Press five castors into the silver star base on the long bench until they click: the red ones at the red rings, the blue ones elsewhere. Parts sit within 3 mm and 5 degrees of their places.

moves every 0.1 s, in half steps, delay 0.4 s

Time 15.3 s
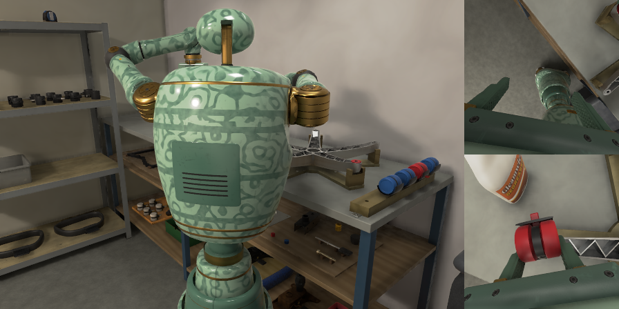C517 R529593647509596528596500471052e563530572 L459546603500600499596500471110e392507582

hold
R501518502
R500506500
R499498498
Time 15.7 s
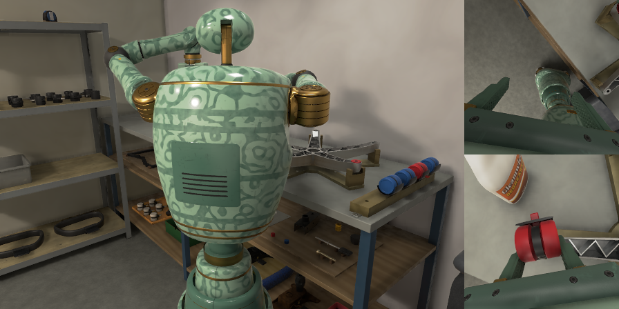C517 R529593647509595529596500471052e563530572 L459546602500600499596500471110e392507582

R499494498
hold
R499494498
hold
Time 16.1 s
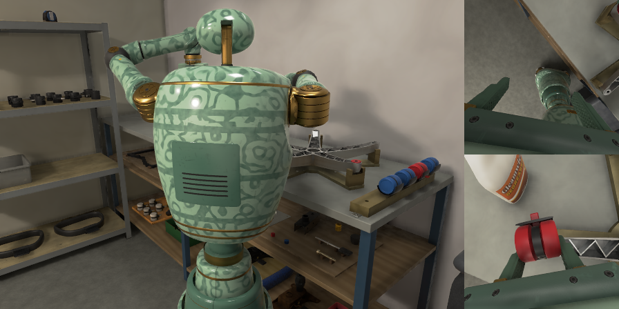C517 R529593647509596528596500471052e563530572 L459546603500600499596500471110e392507582

hold
R500492500
R500488500
hold
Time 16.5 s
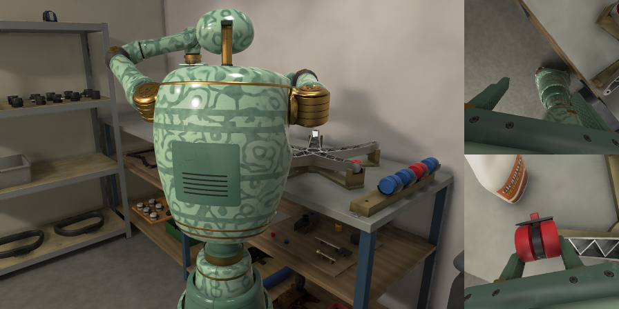C517 R529592646509596528596500471052e563529572 L459546603500600499596500471110e392507582

hold
R501498498
hold
hold
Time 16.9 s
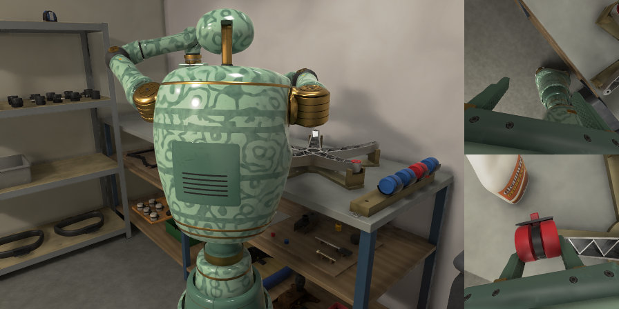C517 R529591647509596528596500471052e563529571 L459546603500600499596500471110e392507582

R499506498
R499514498
R500522500
R501524502
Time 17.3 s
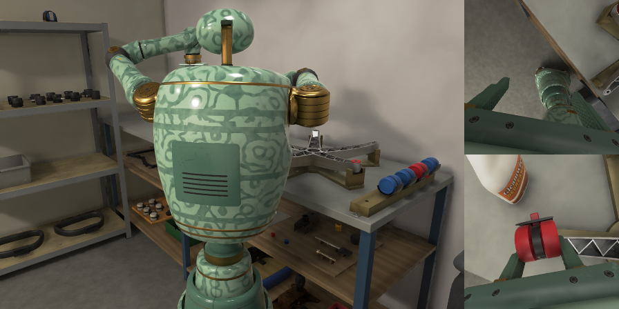C517 R529590647509596528596500471052e563528571 L459546603500600499596500471110e392507582

R501530504
R501538504
R501540504
hold
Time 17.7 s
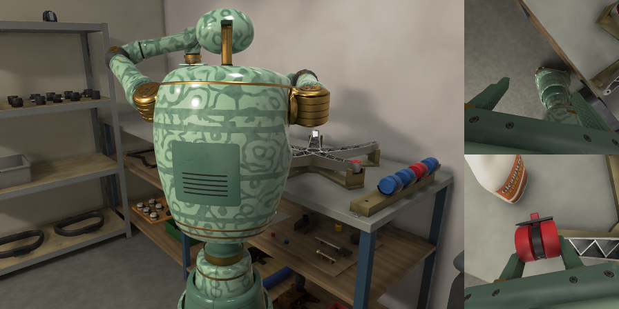C517 R529593647509596528596500471052e563530571 L459546602500600499596500471110e392507582

hold
hold
R501520502
R500506500
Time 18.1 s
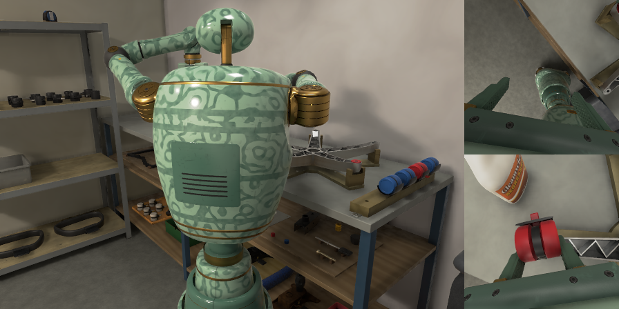C517 R529593647508596528596500471053e563530572 L459546602500600499596500471110e392507582

R499498498
R499494498
R499492498
hold
hold
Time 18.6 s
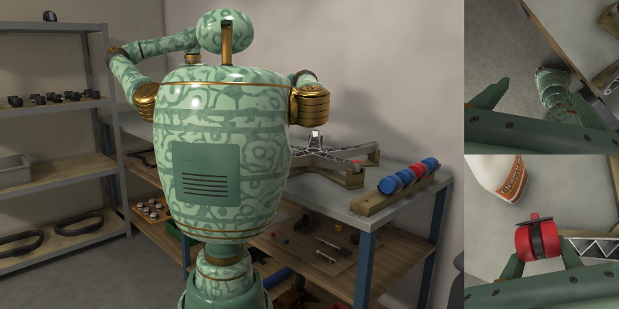C517 R529593647508596528596500471052e563530572 L459546602500600499596500471110e392507582

hold
R499494498499498498523
hold
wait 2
R499486498
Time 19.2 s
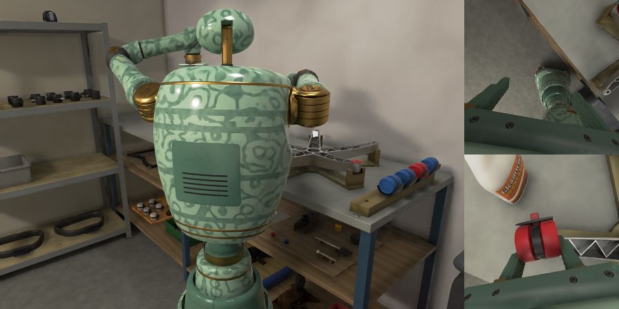C517 R529593647508596528596501470052e564529571 L459546603500600499596500471110e392507582

R499456498e501484498
R501428498500502500500
R506416494500506500500
R517426480498512501500
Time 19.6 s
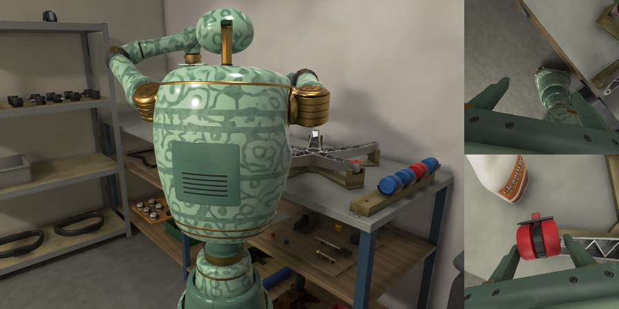C517 R529592647509595528596500471075e563529571 L459546603500600499596500471110e392507582

R533450459496520501500
R548476439495530504500
R561492427495536504500
R565502419495540504500
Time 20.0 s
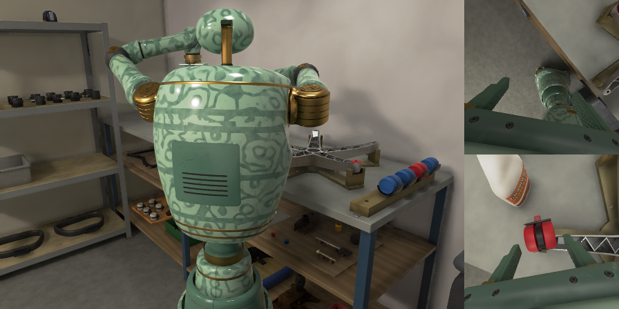C517 R530579646509595528595500470075e564523570 L459546603500600499596500471110e392507582

R567506417494540502500
R566508415493540504500
R566510415493540504500
R566510415493540504500
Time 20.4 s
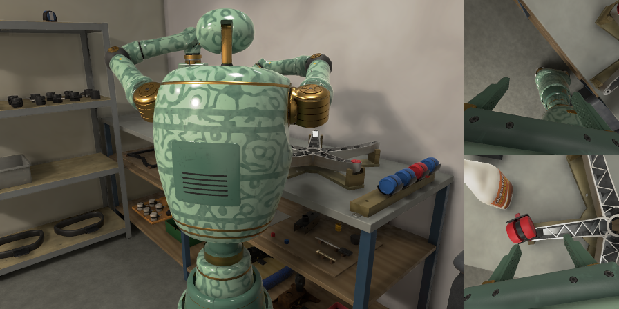C517 R538573635512596524588501452075e576515565 L459546603500600499596500471110e392507582

R564510416495540504500
R564510416495540506500
R564510416495540506500
R564510416495540506500
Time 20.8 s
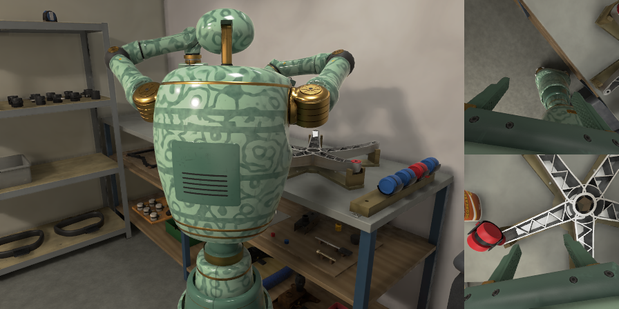C517 R551574618515597517571501429075e592513557 L459546603500600499596500471110e392507582

R564512416495540506500
R562512416495540506500
R562510416495540506500
R562510416497540505500
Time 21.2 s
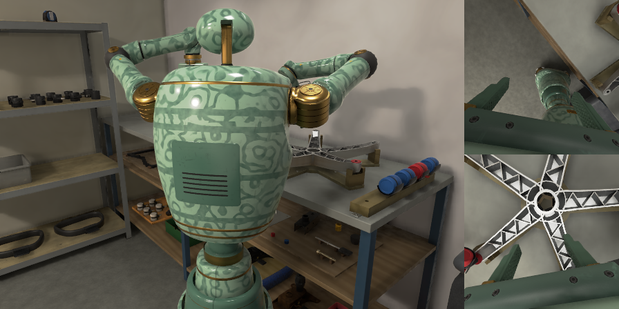C517 R564576600515598510548501413075e606514545 L459546603500600499596500471110e392507582

R564510416497540505500
R562510416498540507500
R562510414500540506500
R562510414499540504500
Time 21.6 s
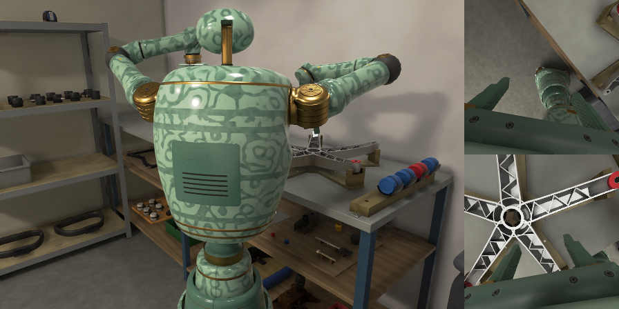C517 R577578583513599504522501402075e619517529 L459546603500600499596500471110e392507582

R562510416499540504500
R560510417500540506500
R560510417500540506500
R562510414499540504500
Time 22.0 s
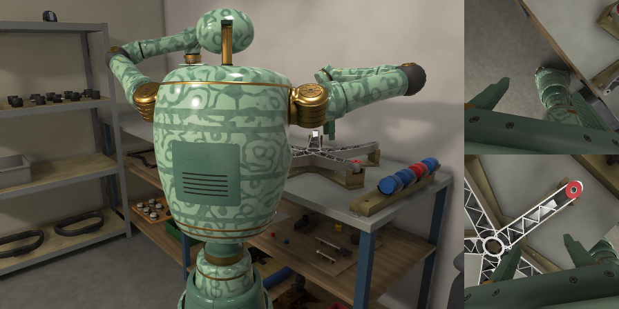C517 R589580566509600500494501400075e627524508 L459546603500600499596500471110e392507582

R562510414501540504500
R559510413501540504500
R555510412501540504500
R550510412501540504500
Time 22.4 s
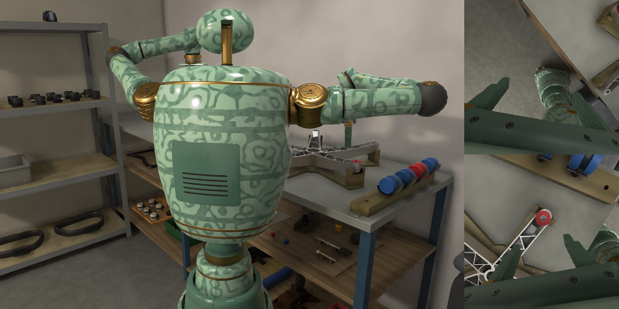C517 R601582549504600499467501406075e629535485 L459546603500600499596500471110e392507582

R545512409501540504500e443520402
R538516417501536502500e444510412
R526524436501526502500e453506435
R516526462500514500500e467512462
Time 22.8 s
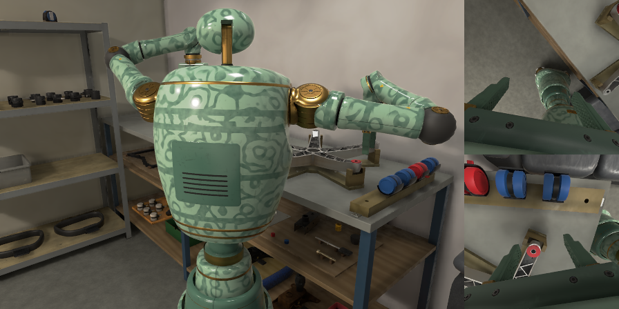C517 R612584532499600501442500419075e623549463 L459546603500600499596500471110e392507582

R507514483499506498500
hold
hold
hold
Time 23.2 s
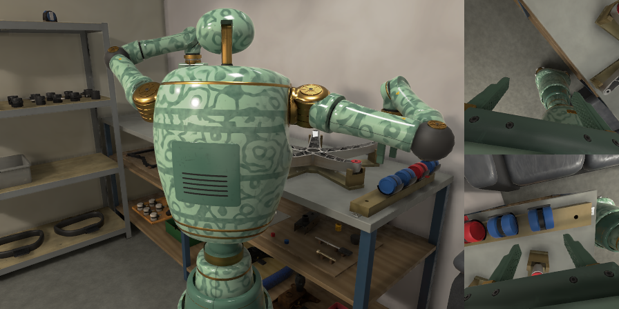C517 R619588515497600503424500435075e611552446 L459546602500600499596500471110e392507582

R497526503
R494556506
R495578504e486532496
R497582503
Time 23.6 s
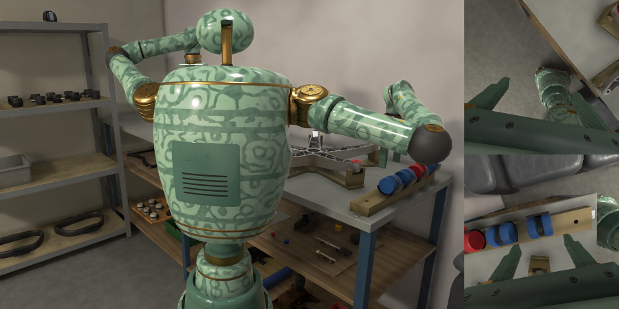C517 R620589513498600503422500437075e609553443 L459546602500600499596500471110e392507582

R498568501
R498550501e496498495
R498530501
R500516500
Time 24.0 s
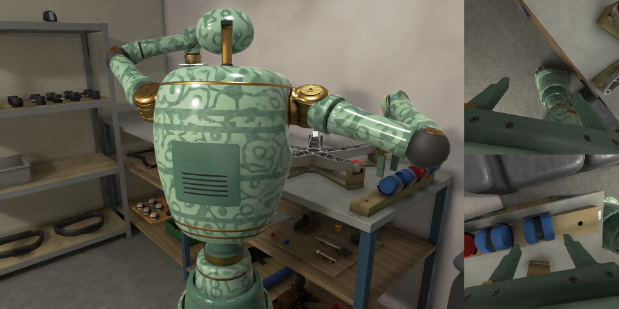C517 R620599514498600503422500437075e608557443 L459546603500600499596500471110e392507582

R499506498
hold
hold
R500498500500498500460
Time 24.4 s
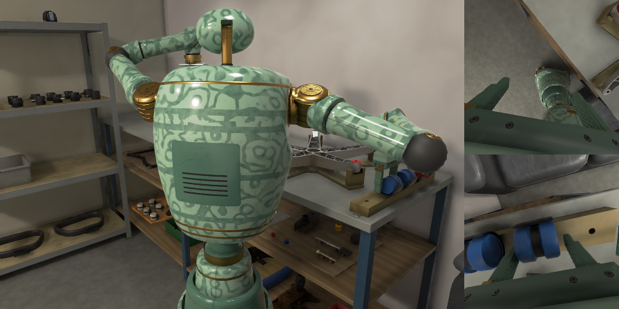C517 R619611515498600503422500437075e607558443 L459546603500600499596500471110e392507582

R500498500500498500460
R500500500500500500460
R499500498501500502490
R499500498501500502490
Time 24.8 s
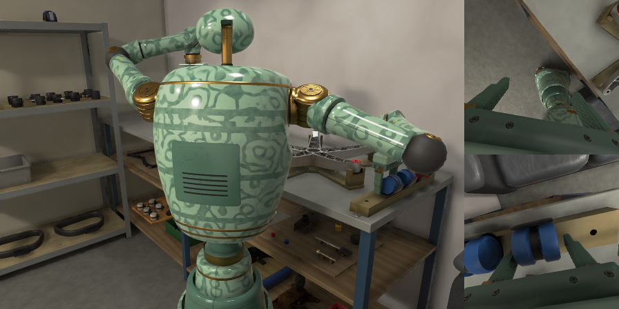C517 R619612515498600503422500437075e607558442 L459546603500600499596500471110e392507582

R499500498500500500490
hold
hold
hold
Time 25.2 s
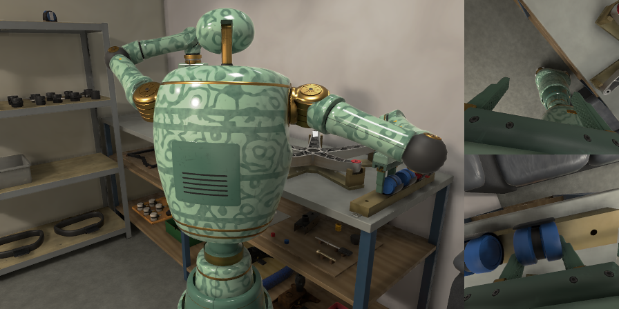C517 R619612515498600503423500437053e607558442 L459546603500600499596500471110e392507582

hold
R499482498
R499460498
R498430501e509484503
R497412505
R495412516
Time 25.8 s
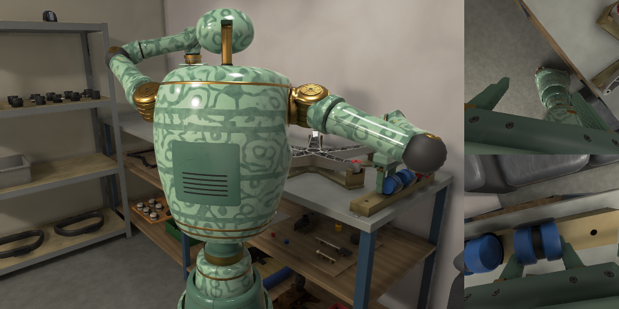C517 R619611515498600503423500437053e607558442 L459546603500600499596500471110e392507582

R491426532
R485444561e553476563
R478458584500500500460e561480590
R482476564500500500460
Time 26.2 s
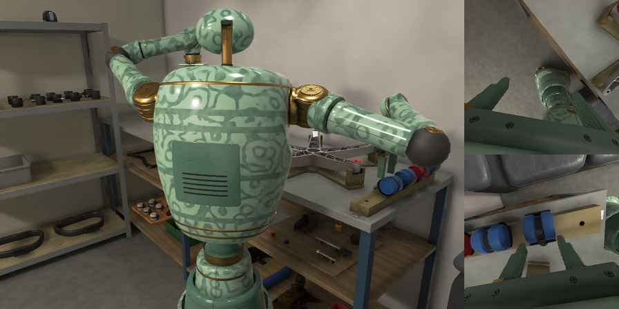C517 R619597515498600503423501437053e608555443 L459546603500600499596500471110e392507582

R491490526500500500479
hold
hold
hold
